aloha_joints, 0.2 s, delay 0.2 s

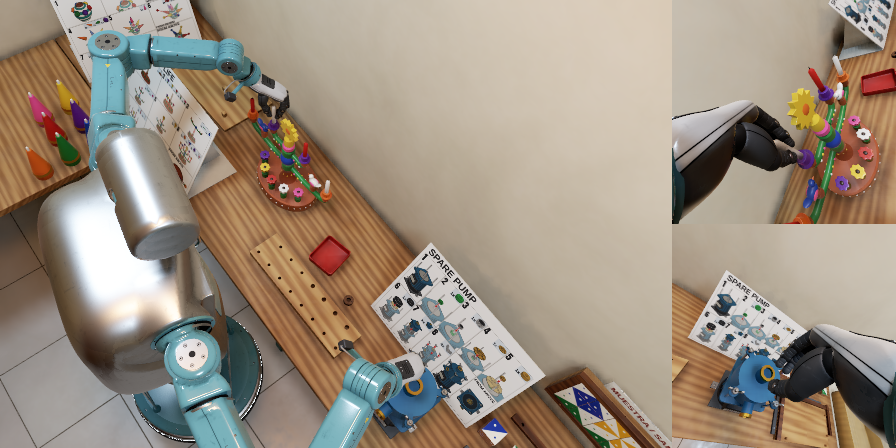R joints 90 93 -73 126 75 -71 39, 410 -408 380, 0 0 -100, 100 -7 0, 20, tips 15 29 124, 21 65 125, 4 64 125. L joints 68 81 -68 107 86 -50 1, 471 382 286, 0 -3 -100, -91 41 -1, 4, tips 14 -36 125, 21 -57 126, 4 -55 126. Torso joints 376. Base. Camera 92 -511 1532, 28 36 -89, 89 -44 10
[1.192, 1.417, -1.182, 1.864, 1.500, -0.873, 0.020, 0.05, 0.014, -0.036, 0.125, 0.021, -0.057, 0.126, 0.004, -0.055, 0.126, 1.575, 1.620, -1.278, 2.192, 1.305, -1.232, 0.683, 0.21, 0.015, 0.029, 0.124, 0.021, 0.065, 0.125, 0.004, 0.064, 0.125, 0.376, 0.000, 0.000, 0.000]

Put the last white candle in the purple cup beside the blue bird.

[1.185, 1.417, -1.185, 1.862, 1.496, -0.863, 0.019, 0.00, 0.016, -0.042, 0.123, 0.021, -0.052, 0.124, 0.004, -0.055, 0.125, 1.575, 1.620, -1.277, 2.192, 1.304, -1.232, 0.683, 0.21, 0.015, 0.029, 0.125, 0.021, 0.065, 0.125, 0.004, 0.063, 0.125, 0.376, 0.000, 0.000, 0.000]
